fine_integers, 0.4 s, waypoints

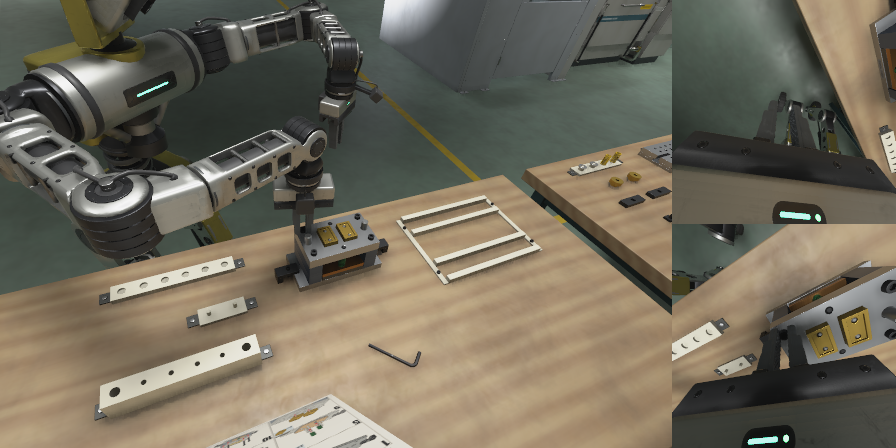R 441 7 107, 0 0 -100, 81 58 0, 12. L 380 270 157, 0 0 -100, 6 -100 0, 19. Base. Camera 696 -438 627, -27 66 -70, 89 45 8
44052,658,10736,-14324,-27927,-58,1162,37991,26966,15709,-31372,-939,-38,1874,0,0,0

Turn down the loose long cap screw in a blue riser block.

44133,644,10802,-18386,-25453,-91,2662,37995,26963,15678,-31371,-938,-31,1874,0,4,3
